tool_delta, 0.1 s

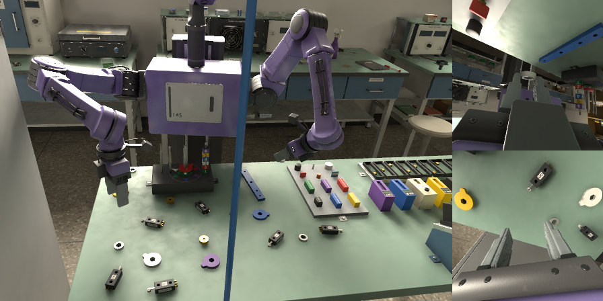R -259 584 734, 0 100 0, 63 0 -78, 55. L 217 582 977, -45 71 54, -77 0 -64, 24. Base. Camera 698, 3 51 86, 100 -5 0

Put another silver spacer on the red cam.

R500522502500500502500 L459537499500500500476 B500500500
